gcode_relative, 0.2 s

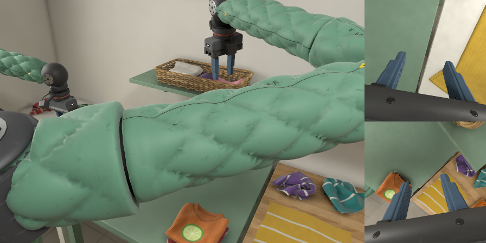R 770 -244 1297, 19 0 -98, 85 -51 16, 47. L 553 281 1043, 5 -5 -100, 0 100 -5, 58. Base. Camera -31 -546 1558, 77 43 -46, 50 -87 3

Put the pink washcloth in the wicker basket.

T1 G91 G1 X-14.6 Y-7.8 Z-1.7 A0.5 B0.4 C-2.5 S49.9
T2 G91 G1 X-0.1 Y-0.3 Z0.1
